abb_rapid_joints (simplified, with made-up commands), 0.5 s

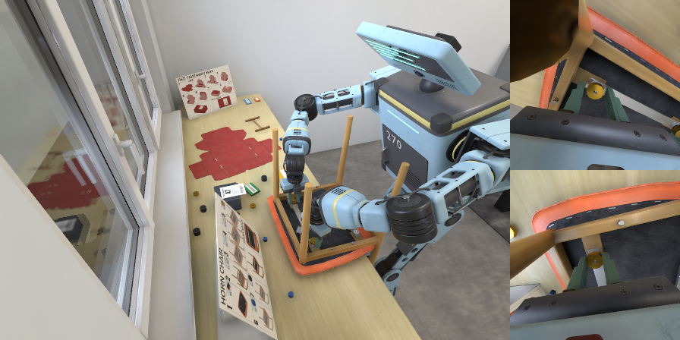R joints 95 25 -102 90 78 -73 157, 480 -104 73, 0 0 -100, -100 -3 0, 27. L joints 106 24 -118 92 88 -62 86, 474 120 73, -1 0 -100, 30 -95 -1, 38. Torso joints 472. Base. Camera 778 720 945, -13 -77 -62, -98 21 -6
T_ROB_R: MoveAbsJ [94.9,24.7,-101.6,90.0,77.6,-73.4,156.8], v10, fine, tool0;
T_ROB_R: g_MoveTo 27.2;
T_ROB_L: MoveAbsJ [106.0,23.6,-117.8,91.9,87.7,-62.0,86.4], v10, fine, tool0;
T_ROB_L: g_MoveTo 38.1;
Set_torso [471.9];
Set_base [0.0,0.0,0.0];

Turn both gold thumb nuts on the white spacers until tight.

T_ROB_R: MoveAbsJ [94.9,24.8,-101.7,90.2,77.3,-73.6,157.0], v10, fine, tool0;
T_ROB_R: g_MoveTo 21.1;
T_ROB_L: MoveAbsJ [105.7,23.8,-117.3,91.9,87.4,-62.3,85.8], v10, fine, tool0;
T_ROB_L: g_MoveTo 21.1;
Set_base [0.0,-0.1,0.0];
